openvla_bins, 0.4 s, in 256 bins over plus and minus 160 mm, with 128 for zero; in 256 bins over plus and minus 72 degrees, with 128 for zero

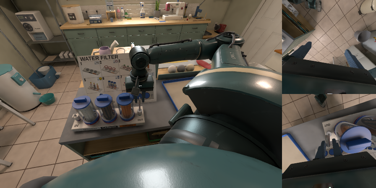R -7 26 498, 0 70 71, -99 7 -7, 22. L -509 254 26, 0 70 72, -71 51 -49, 110. Base. Head -45 46. Camera 1402, 0 -70 -72

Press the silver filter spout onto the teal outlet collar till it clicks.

131 104 103 128 128 128 51 128 128 128 128 128 128 255 128 128 128 128 128
